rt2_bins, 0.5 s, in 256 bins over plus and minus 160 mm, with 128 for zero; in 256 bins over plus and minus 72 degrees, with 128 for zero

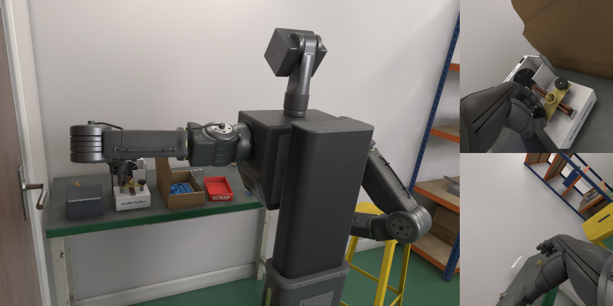R 288 -262 90, 96 28 6, 28 -96 4, 81, tips 13 -10 103, 18 89 104, 3 90 105, -11 90 102, -24 88 86. L 480 408 100, -2 1 -100, -94 33 2, 16, tips 12 -26 104, 20 -54 105, 4 -54 104, -8 -34 50, -18 -34 45. Base. Camera -693 540 653, 85 -41 -34, -40 -91 8

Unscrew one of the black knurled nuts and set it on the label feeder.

0 128 128 128 128 128 128 0 128 128 128 128 128 128 128 128 128 128 128 128 128 128 128 129 128 129 128 128 224 251 128 133 131 128 125 130 129 125 130 127 127 126 128 127 127 128 128 128
